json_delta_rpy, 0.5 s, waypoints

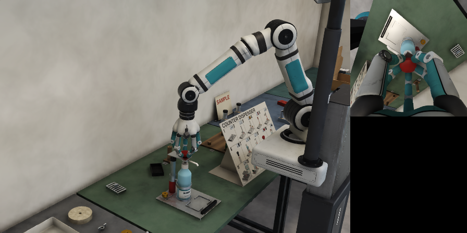R 380 366 222, 0 1 -100, 95 -31 0, 31, tips 0 -25 145, 22 -7 145, 13 18 146, -14 19 146, -23 -8 145. Base. Camera -439 1542 943, 55 -75 -37, -79 -61 3

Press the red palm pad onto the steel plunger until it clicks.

{"arm": {"position": {"x": 0.6, "y": -2.6, "z": 0.3}, "rotation": {"roll": -0.2, "pitch": -0.3, "yaw": -0.1}, "grip": 0.00, "thumb": {"thumb_x": 0.0, "thumb_y": 8.0, "thumb_z": -4.5}, "index": {"index_x": -11.0, "index_y": 3.4, "index_z": -6.0}, "middle": {"middle_x": -6.3, "middle_y": -9.6, "middle_z": -6.0}, "ring": {"ring_x": 6.7, "ring_y": -9.9, "ring_z": -6.0}, "little": {"little_x": 11.0, "little_y": 3.2, "little_z": -5.5}}, "base": {"forward": 0.0, "left": -0.1, "turn_left": 0.0}}
